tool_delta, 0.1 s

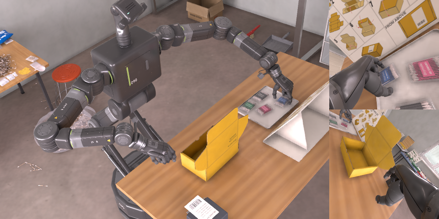R -136 1211 1042, 18 98 -2, 98 -18 -9, 39, tips 15 9 124, 15 84 125, 6 44 74, -10 40 66, -22 39 59. L 456 1363 1527, -1 100 -2, -75 0 66, 45, tips 15 -6 124, 15 -88 125, 6 -44 74, -10 -40 66, -21 -39 60. Base. Camera 1381, -8 66 74, 99 11 0

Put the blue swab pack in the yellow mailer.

R500500500500500500499t500500500i500500500m500500500r500500500l500500499 L500501503499500500497t501497500i500504500m500500499r500500500l500500500 B500500500
